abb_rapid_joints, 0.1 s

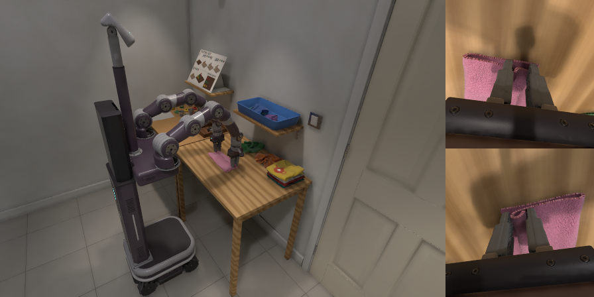R joints -6 65 -5 86 4 34 -87, 539 -128 27, 0 4 -100, -100 -1 0, 23. L joints -10 60 10 73 4 37 -83, 543 97 27, -1 -4 -100, 100 0 -1, 22. Torso joints 679. Base. Camera -288 -1237 951, 48 72 -50, 84 -54 2
T_ROB_R: MoveAbsJ [-6.3,65.1,-4.7,85.7,3.8,33.6,-87.4], vmax, fine, tool0;
T_ROB_R: g_MoveTo 22.7;
T_ROB_L: MoveAbsJ [-9.7,59.7,9.5,73.4,4.0,37.4,-83.4], vmax, fine, tool0;
T_ROB_L: g_MoveTo 22.4;
Set_torso [678.6];
Set_base [0.0,0.0,0.0];

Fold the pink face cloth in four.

T_ROB_R: MoveAbsJ [-6.2,65.7,-4.9,84.7,3.8,34.1,-87.4], vmax, fine, tool0;
T_ROB_L: MoveAbsJ [-9.8,60.3,9.2,72.6,3.9,37.9,-83.3], vmax, fine, tool0;
